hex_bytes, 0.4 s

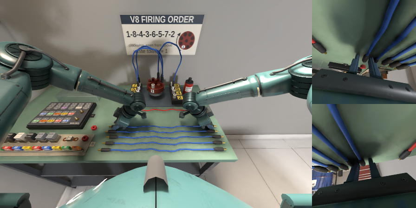R 276 442 320, 65 76 0, 0 0 100, 27. L -207 442 316, -64 77 0, 0 0 -100, 27. Base. Head 0 43. Camera 459, 0 68 73, 100 0 0

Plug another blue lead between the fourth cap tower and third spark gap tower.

800800800800800800FFF800800800800800800FFF800800800800800
